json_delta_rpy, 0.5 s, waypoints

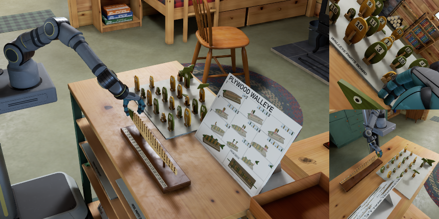R 422 -416 84, 0 1 -100, 100 1 0, 36, tips 13 15 105, 18 64 105, 3 63 105. Base. Camera -114 -1847 1059, 36 76 -53, 90 -43 0

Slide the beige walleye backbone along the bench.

{"arm": {"position": {"x": -17.7, "y": -0.3, "z": -16.2}, "rotation": {"roll": -0.4, "pitch": -0.1, "yaw": 2.1}, "grip": 0.37, "thumb": {"thumb_x": 0.1, "thumb_y": 5.5, "thumb_z": -1.0}, "index": {"index_x": 0.0, "index_y": -2.0, "index_z": 0.0}, "middle": {"middle_x": 0.0, "middle_y": -1.0, "middle_z": 0.0}}, "base": {"forward": 0.3, "left": 0.0, "turn_left": 0.0}}
